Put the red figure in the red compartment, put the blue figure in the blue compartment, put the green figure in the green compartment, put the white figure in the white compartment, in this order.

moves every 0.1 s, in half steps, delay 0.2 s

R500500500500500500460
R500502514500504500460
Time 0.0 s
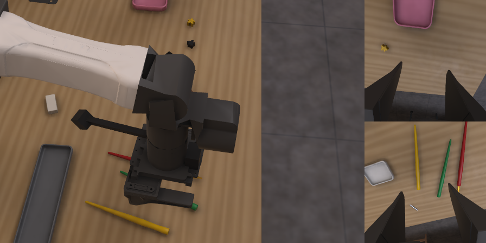C553 R484697365496600501515500599075 L506699511497600500515500599075

R504508537500510500460
R504510565499516499472
R507508590499520499500
R508506607500524497500
R508504610500524497500
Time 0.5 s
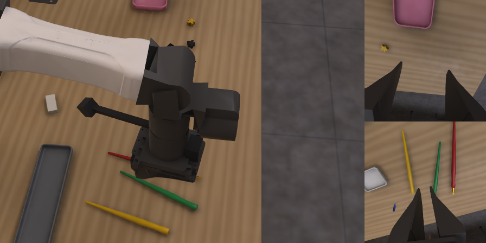C553 R485698373496600501522500598016 L506699511497600500515500599075

R508506613499526499500
R511510613499526499500
R512512612499526499500
R511512610499526499500
R512512612499524499500
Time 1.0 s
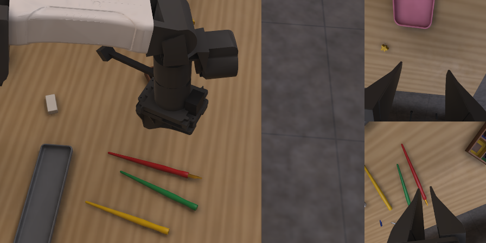C553 R487700399498600501542500591016 L506699511497600500515500599075

R513516610499524499500
R513526607499526499500
R512536603499526499500
R509542583500522500500
R505544555500516500500
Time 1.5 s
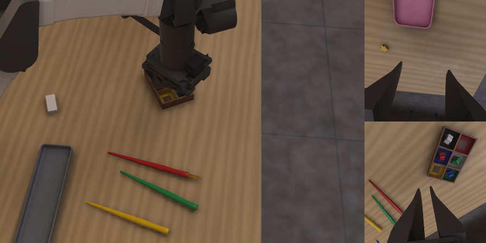C553 R490704424500600500560500580016 L506699511497600500515500599075

R502534530499510499500
hold
R500510503
hold
hold
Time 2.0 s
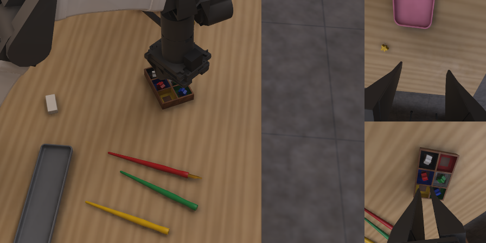C553 R491710434501600500567499574016 L506699511497600500515500599075

R496518504497494503500
R490534507497486503500
R492546509497484503500
R494548506
R499538501
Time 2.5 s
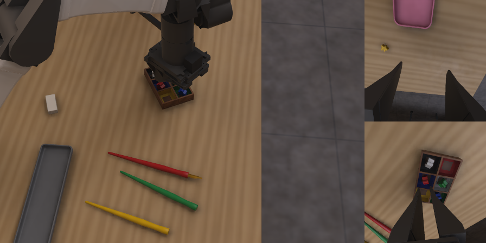C553 R490714435500600500564500577016 L506699511497600500515500599075

hold
hold
hold
R497508500499498501496
hold
R499506499499500501497
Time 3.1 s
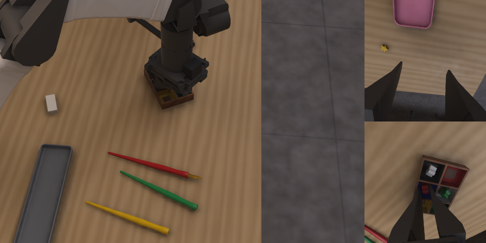C553 R490719435500600500562500579016 L506699511497600500515500599075

hold
R499506501499498501497
hold
hold
hold
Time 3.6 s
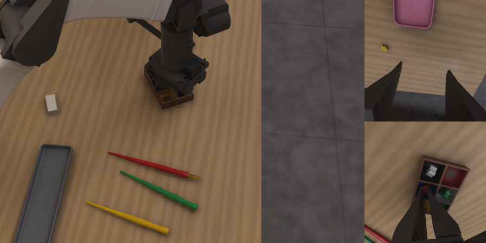C553 R490719435499600500562501579009 L506699511497600500515500599075

R500484500
R500462503500502500500
R503458520500518500500
R511466535500536500500
R518480551499548499500
R521496556499552499500
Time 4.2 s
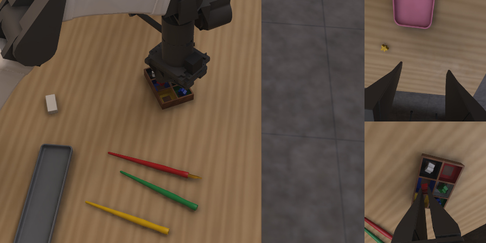C553 R490714436499600499564501577009 L506699511497600500515500599075

R515512545499548501500
R510520530499538501500
R506518514499522501500
hold
hold
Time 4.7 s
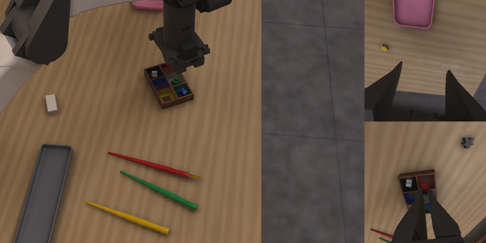C553 R494713446499600499588501547009 L506699511497600500515500599075

hold
R499516501
R497526503
R494536503
R496534501
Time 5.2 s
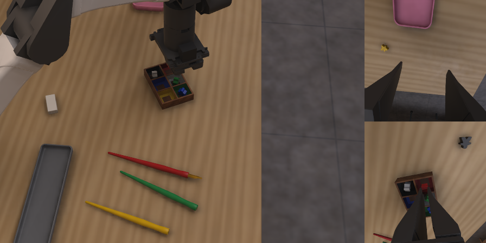C553 R495715447499600499590501544009 L506699511497600500515500599075

R499524501
hold
hold
R499508501500500500507
hold
hold
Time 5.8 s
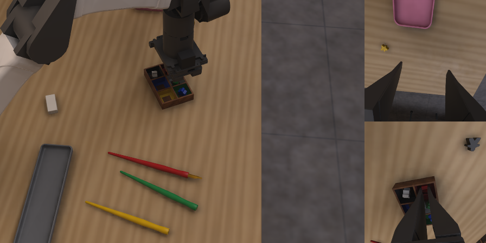C553 R494719447499600499590502544009 L506699511497600500515500599075

hold
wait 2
R500486503
R501470499500496500500
R514464477500474500500
R523470456501446501500
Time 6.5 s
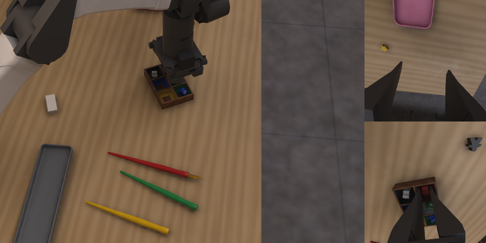C553 R494719447499600499590502544016 L506699511497600500515500599075

R534488433501426501500
R537504421501420501500
R528518436501428501500
R519522460500442500500
R509518479500466500500
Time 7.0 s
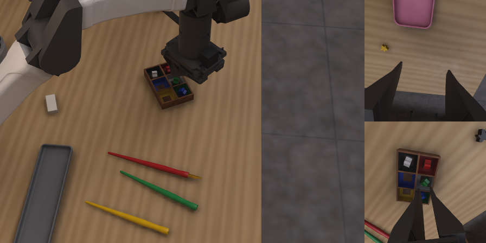C553 R499713436499600499563501577016 L506699511497600500515500599075

R504510490500486500500
hold
hold
R497512503
R496516504
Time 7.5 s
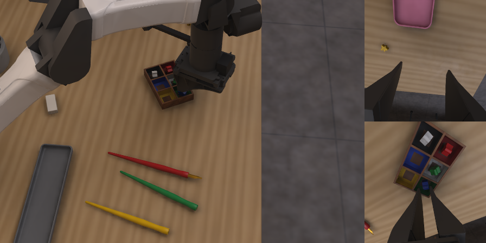C553 R502716431499600499541501591016 L506699511497600500515500599075

R496520501499500501500
R499516501
hold
hold
hold
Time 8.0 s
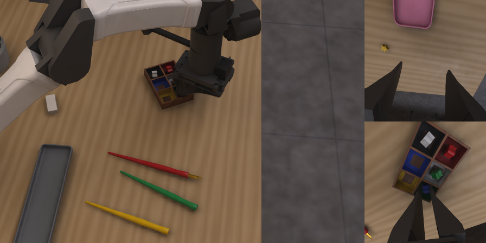C553 R501719431499600499541502591016 L506699511497600500515500599075

R499502501500500500496
hold
R496504504500498500497
R499502504
R500502503500500500497
hold
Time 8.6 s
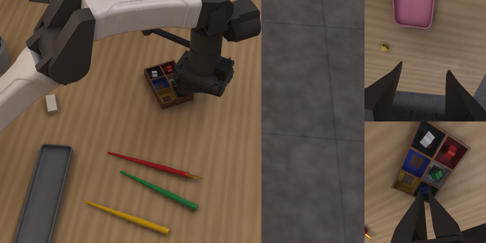C553 R501719431499600499540501591010 L506699511497600500515500599075

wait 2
R500478503
R497458503501494499500
R487452510503474497500
R475466512501450499500
R466478515500430500500
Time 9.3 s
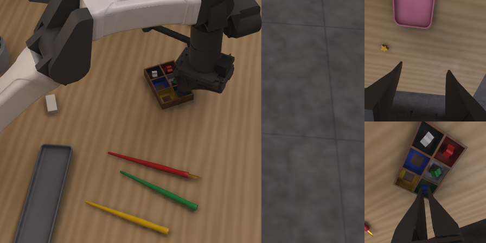C553 R501715431499600499540501592009 L506699511497600500515500599075

R462486516500424500500
R464490515501424499500
R465496511501428499500
R476504508501438499500
R483512506500450500500
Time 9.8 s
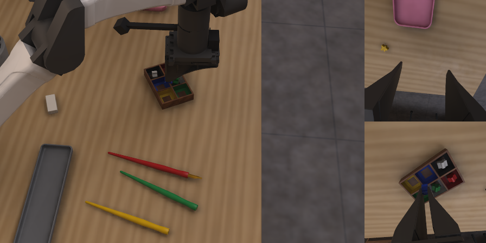C553 R494712434499600499489501599009 L506699511497600500515500599075

R492510503500468500500
hold
hold
hold
R501506499
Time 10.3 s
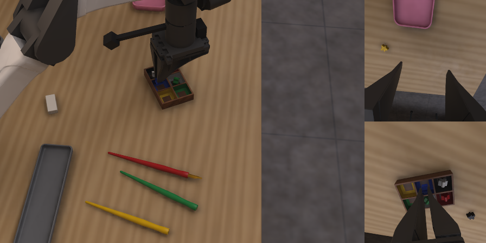C553 R490714436499600499456500590009 L506699511497600500515500599075

R504516499500500500500
R501526501
R501528501
R500522500
R499512499
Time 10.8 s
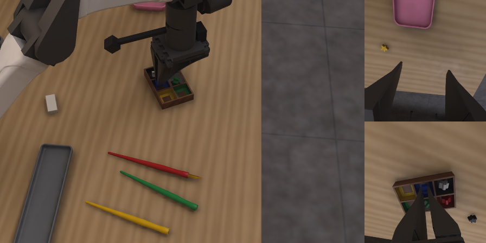C553 R490718435499600499456500590009 L506699511497600500515500599075

hold
hold
R500508497499500501507
hold
hold
hold
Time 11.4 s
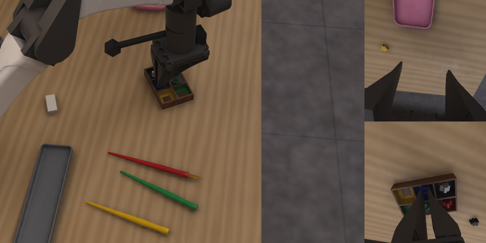C553 R490719435499600499456501590011 L506699511497600500515500599075

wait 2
R500486500
R503466500500496500500
R514460503501474499500
R520470508501448499500
R526486511500432497500
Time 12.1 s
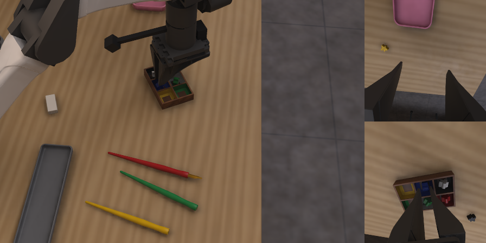C553 R491715435499600499454500589016 L506699511497600500515500599075

R524500512501426496500
R524506515501424496500
R523512514500428497500
R520518511500438500500
R511522505497450503500
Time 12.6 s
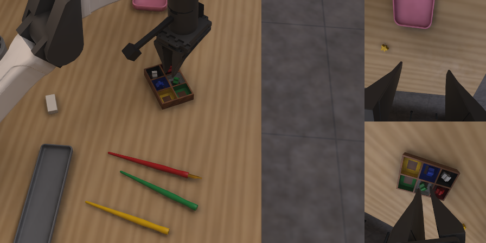C553 R496712438502600500414501551016 L506699511497600500515500599075

R506516503499468501500
R503510503
hold
R499502504
hold
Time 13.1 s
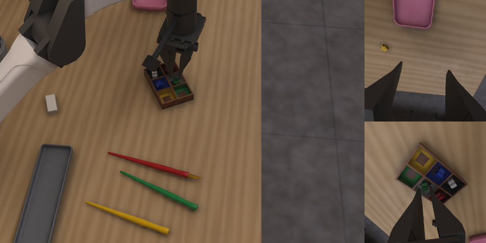C553 R499715438501600500403501524016 L506699511497600500515500599075

hold
R500506503499500501500
R499514501497500503500
R499518501
R497518500497500503500
R497516500
hold
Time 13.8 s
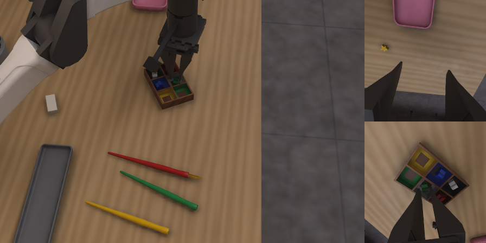C553 R499717439500600499403500524016 L506699511497600500515500599075

R499506501
hold
R499506501500500500496
hold
R497504503499500501500
R499500501500500500497
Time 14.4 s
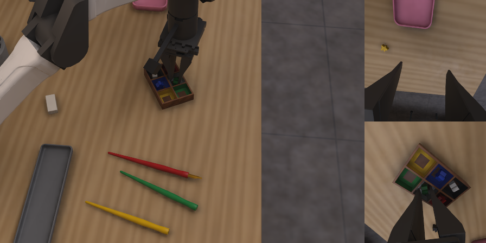C553 R499718439500600499403500524012 L506699511497600500515500599075

R500498503500500500500
R499500504500500500497
hold
hold
R497502503
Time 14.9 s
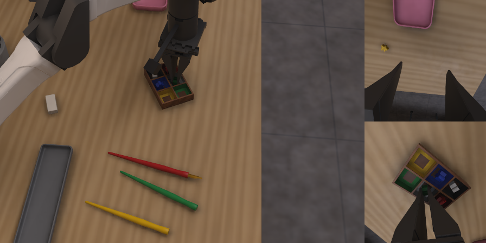C553 R499718439499600499403500525009 L506699511497600500515500599075

hold
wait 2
R499478501503500497500
R500458500504496493500
R504448490503472494500
R512456476501446499500
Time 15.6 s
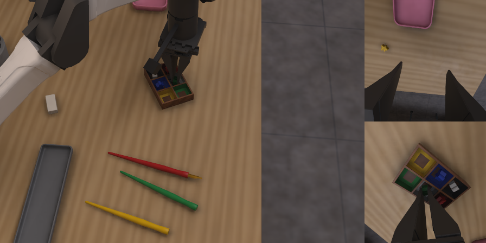C553 R499717439500600499403500524009 L506699511497600500515500599075

R515474470497424503500
R516492463496420504500
R512508467496428504500
R508514477499442501500
R505510489500466500500
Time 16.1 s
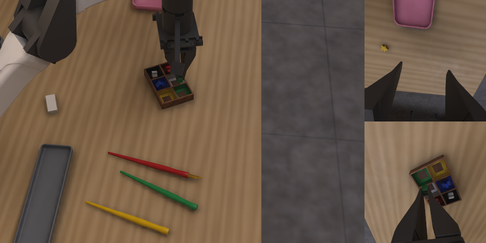C553 R502712433500600499403499476009 L506699511497600500515500599075

hold
hold
hold
R500506497
R501518499
R501526496
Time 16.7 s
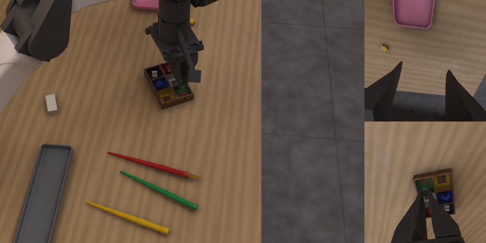C553 R502714431499600498410498457009 L506699511497600500515500599075

R504524496501500499500
R503518497
hold
R501502499
hold
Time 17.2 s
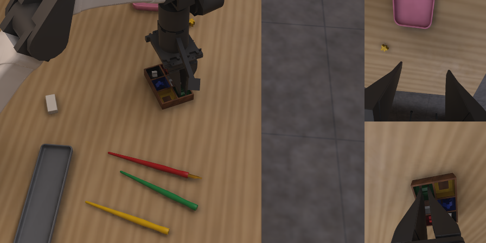C553 R502719431499600498410499457009 L506699511497600500515500599075

R501504499500500500507
hold
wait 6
R501482499
R499464504500502500500
R479456522501510499500
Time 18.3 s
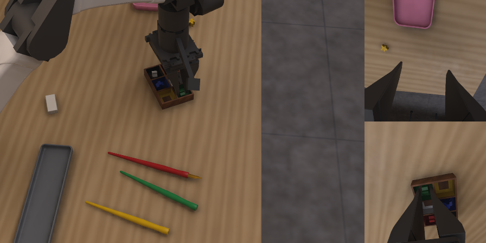C553 R502719431499600498410499456016 L506699511497600500515500599075

R458464538501520499500
R437482554500526500500
R432494562500528497500
R443506551500526497500
R460514530501522499500
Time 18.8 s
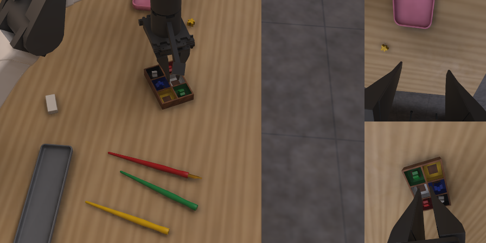C553 R495713436499600498406498466016 L506699511497600500515500599075

R480510515
hold
hold
R503502500
R504510501
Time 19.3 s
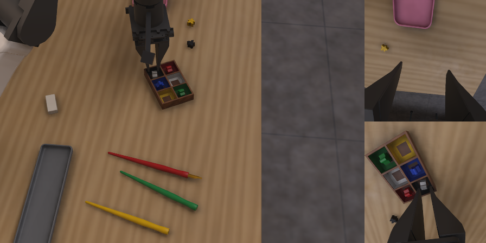C553 R487716444499600498402499480016 L506699511497600500515500599075

R501516501500498500500
R500518500
R499516499
hold
hold
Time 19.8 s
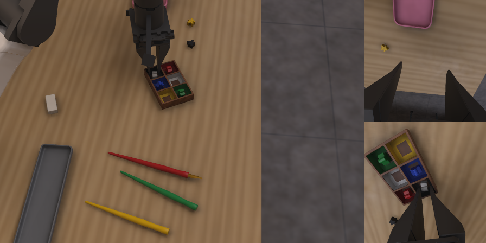C553 R488718444500600499402500479016 L506699511497600500515500599075

hold
R500506500500500500496
hold
R501506496499500501497
hold
R500504500500500500497
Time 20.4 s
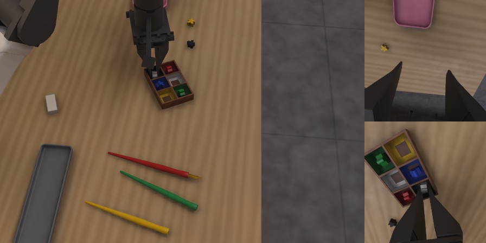C553 R488718444500600499402500479009 L506699511497600500515500599075

hold
R500504500
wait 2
R501482499
R503462497500498500500
R518454493500490500500
R535462487500482500500
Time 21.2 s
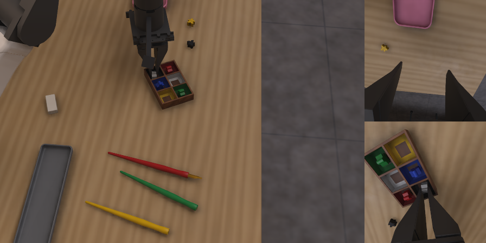C553 R488718443500600499402499479009 L506699511497600500515500599075

R552476481501476501500
R555496478501472501500
R545514479500476500500
R528524485499480501500
R514520494
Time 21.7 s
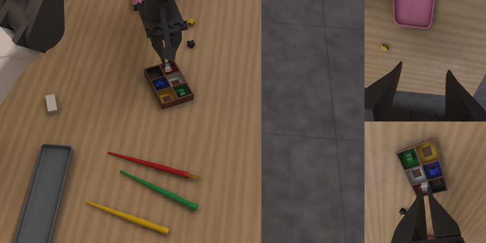C553 R496710440500600499406500465009 L506699511497600500515500599075

hold
hold
hold
R499520499500498500500
R497532503
R499538499
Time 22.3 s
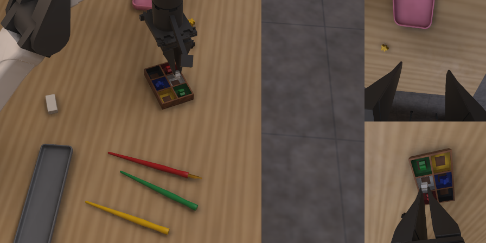C553 R499713439500600499410499457009 L506699511497600500515500599075

R501530501500500500500
R500520500
hold
hold
R499512501499500501507
